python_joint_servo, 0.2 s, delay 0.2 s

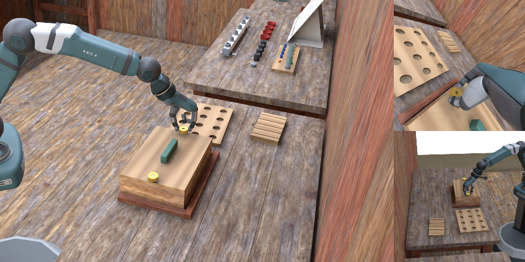R joints 19 22 88 33 0, 651 -190 105, 0 0 -100, 94 -33 0, 14, tips 16 26 124, 15 66 126, 6 44 70. Torso joints 469. Base. Camera 197 -1298 858, 35 77 -54, 92 -38 6
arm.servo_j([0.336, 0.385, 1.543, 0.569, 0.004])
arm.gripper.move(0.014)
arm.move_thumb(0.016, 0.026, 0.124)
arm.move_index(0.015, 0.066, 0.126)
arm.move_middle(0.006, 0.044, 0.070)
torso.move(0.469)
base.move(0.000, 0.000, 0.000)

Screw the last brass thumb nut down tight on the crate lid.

arm.servo_j([0.336, 0.385, 1.543, 0.571, 0.004])
arm.gripper.move(0.017)
arm.move_thumb(0.002, 0.025, 0.124)
arm.move_index(0.028, 0.066, 0.126)
arm.move_middle(0.006, 0.044, 0.069)
